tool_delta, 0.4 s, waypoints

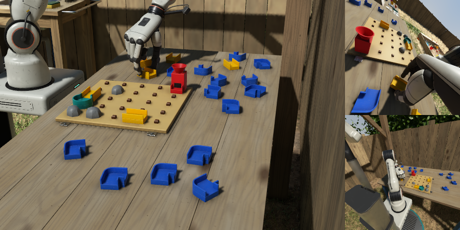R -99 512 1532, 1 100 0, -67 0 -74, 30, tips 21 31 176, 22 102 178, 9 62 105, -14 57 94, -30 56 84. Base. Camera 545, 0 42 91, 100 1 0

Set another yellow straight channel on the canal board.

R500500501500500500494t500504500i499496500m500500500r500500500l500500500 B500500500
